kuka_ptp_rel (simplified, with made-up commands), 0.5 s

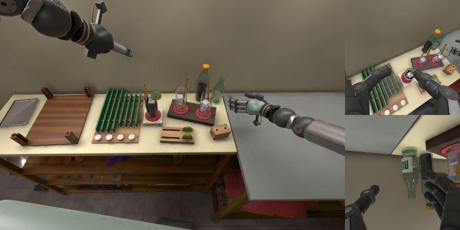R joints 64 51 -100 78 8 5 -14, 739 -239 122, 75 52 -41, -57 82 -1, 87, tips 0 -54 145, 23 50 146, 0 51 147, -23 50 147. L joints 124 66 -110 119 -55 -6 -148, 617 253 412, 66 -27 -70, -38 -93 0, 41, tips 0 30 145, 23 -103 129, 0 -29 146, -23 -103 129. Torso joints 865. Base. Head 8 52. Camera 130 10 725, 61 9 -79, 14 -99 0

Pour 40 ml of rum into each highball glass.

R: PTP_REL {A1 -3.94, A2 -10.90, A3 1.01, A4 -7.84, A5 5.92, A6 -5.64, A7 0.97}
R: GRIP(83.6)
R: SET_thumb({thumb_x 0.0, thumb_y 1.2, thumb_z -0.1})
R: SET_index({index_x 0.0, index_y -0.2, index_z 0.0})
R: SET_middle({middle_x 0.0, middle_y -0.2, middle_z -0.3})
L: PTP_REL {A1 0.13, A2 -0.06, A3 0.10, A4 0.08, A5 -0.16, A6 0.04, A7 0.16}
L: GRIP(41.3)
